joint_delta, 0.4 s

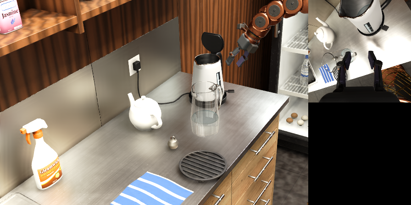R joints 43 3 23 23 -39 17 -148, 353 -480 252, 44 -26 -86, -89 -27 -37, 48. Torso joints 645. Camera 883 1065 991, -10 -87 -49, -98 16 -8

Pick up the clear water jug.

R517490415550470451544500
